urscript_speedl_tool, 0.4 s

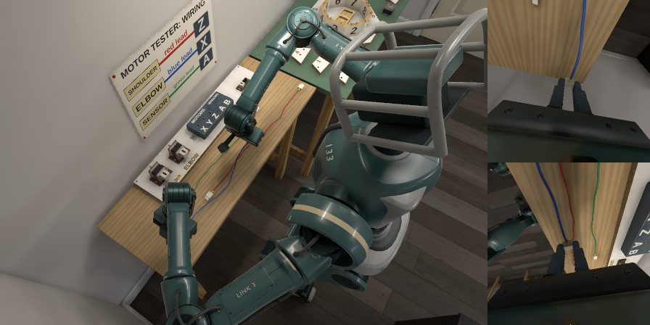R 18 917 585, 17 94 29, -84 -1 54, 17. L -201 915 238, -20 93 -31, 84 0 -54, 17. Base. Camera 1007, 0 88 48, 100 0 0

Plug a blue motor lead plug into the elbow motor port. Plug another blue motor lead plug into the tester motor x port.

speedl(in_tool([-0.008, 0.076, -0.046, 0.01, 0.68, 0.00]), a=5) # right
rq_move(255) # right
speedl(in_tool([0.096, -0.061, -0.092, 0.00, 0.68, 0.01]), a=5) # left
rq_move(255) # left
set_base([0.000, 0.000, 0.000])
